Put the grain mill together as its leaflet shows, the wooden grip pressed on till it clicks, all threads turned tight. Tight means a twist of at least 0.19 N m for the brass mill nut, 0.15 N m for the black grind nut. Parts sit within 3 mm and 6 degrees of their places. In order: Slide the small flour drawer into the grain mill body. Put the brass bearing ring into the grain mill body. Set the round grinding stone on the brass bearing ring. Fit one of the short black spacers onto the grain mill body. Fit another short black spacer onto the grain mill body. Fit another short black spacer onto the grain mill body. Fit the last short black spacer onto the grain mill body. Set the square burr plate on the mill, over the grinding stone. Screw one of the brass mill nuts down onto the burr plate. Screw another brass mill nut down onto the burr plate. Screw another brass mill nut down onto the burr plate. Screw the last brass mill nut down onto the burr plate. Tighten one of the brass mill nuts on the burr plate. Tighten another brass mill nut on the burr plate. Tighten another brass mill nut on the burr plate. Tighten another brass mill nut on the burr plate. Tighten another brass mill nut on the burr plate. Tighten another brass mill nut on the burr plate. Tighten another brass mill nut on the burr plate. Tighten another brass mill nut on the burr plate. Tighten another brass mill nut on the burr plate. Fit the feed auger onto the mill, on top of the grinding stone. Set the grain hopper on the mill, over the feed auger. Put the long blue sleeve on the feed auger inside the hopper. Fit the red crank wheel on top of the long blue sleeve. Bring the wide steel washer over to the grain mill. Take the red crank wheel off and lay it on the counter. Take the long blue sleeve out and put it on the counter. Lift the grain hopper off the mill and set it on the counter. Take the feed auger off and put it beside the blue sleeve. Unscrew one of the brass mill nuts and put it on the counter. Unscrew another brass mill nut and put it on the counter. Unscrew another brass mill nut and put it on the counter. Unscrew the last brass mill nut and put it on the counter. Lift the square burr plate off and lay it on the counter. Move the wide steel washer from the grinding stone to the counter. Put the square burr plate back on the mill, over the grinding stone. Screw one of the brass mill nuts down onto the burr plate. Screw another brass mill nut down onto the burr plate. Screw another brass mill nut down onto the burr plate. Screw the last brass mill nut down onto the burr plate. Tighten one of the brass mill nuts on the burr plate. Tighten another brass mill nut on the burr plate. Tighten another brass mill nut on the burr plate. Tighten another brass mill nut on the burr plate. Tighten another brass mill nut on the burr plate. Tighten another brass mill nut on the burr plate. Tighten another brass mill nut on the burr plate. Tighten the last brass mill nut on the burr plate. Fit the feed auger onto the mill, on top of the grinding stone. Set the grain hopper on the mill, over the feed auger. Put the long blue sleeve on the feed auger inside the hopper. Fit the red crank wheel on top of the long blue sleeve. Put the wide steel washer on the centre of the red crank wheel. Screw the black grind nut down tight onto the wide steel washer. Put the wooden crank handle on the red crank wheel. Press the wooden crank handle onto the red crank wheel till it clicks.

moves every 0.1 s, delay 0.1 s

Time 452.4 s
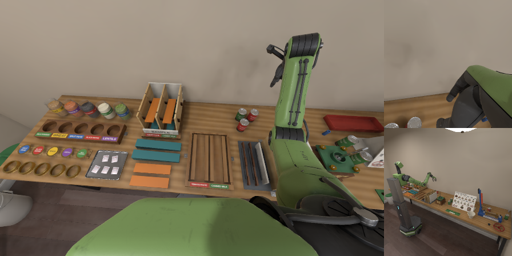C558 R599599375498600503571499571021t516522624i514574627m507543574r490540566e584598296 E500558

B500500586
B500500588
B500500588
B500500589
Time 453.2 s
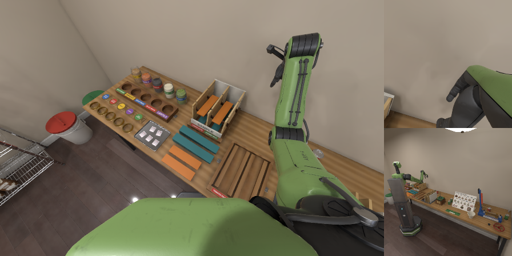C558 R599599375498600503571499571021t516522624i514574627m507543574r490540566e584598296 E500558

B500500586
B500500585
B500500583
B500500580
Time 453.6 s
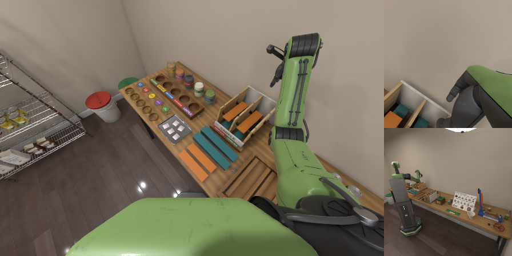C558 R599599375498600503571499571021t516522624i514574627m507543574r490540566e584598296 E500558

B500500577
B500500573
B500500570
R500499499 B500500567
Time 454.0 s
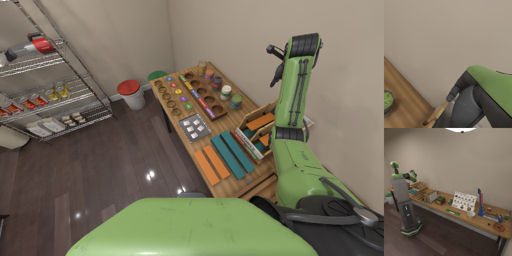C558 R599599375498600503571499571021t516522624i514574627m507543574r490540566e584598297 E500558

B500500563
B500500558
R500500500 B500500553
B500500549
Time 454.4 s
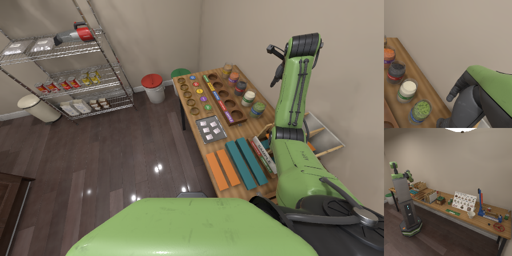C558 R599599375498600503571499571021t516522624i514574627m507543574r490540566e583598297 E500558

B500500544
B500500539
B500500533
B500500528
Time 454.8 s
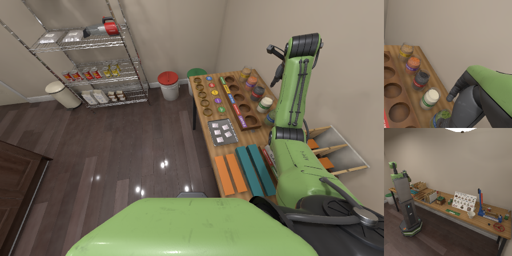C558 R599599375498600503571499571021t516522624i514574627m507543574r490540566e583598298 E500558

R501500499 B500500522
B500500516
R501499499500501500500 B500500511
hold
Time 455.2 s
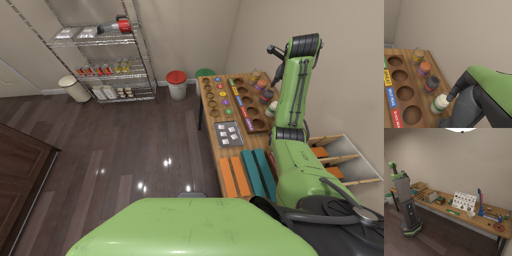C558 R600599375498600503571499570021t516522624i514574627m507543574r490540566e582598298 E500558

R500499500500500500500 B498500501
B495500499
B490500500
B484500500
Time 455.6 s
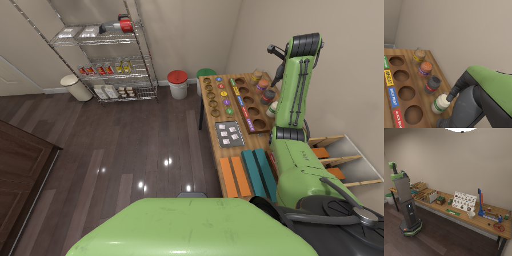C558 R600599374498600503571499570021t516522624i514574627m507543574r490540566e582597299 E500558

B479500500
B475500500
B471500500
B466500500
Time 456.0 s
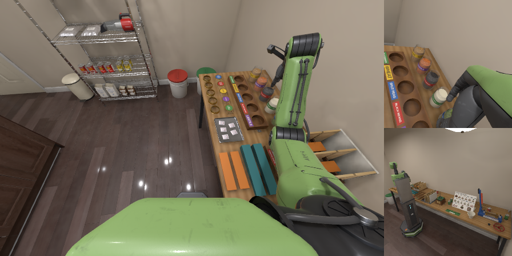C558 R600599375498600503571499570021t516522624i514574627m507543574r490540566e582597300 E500558

B462500500
B457500500
B453500500
B449500500
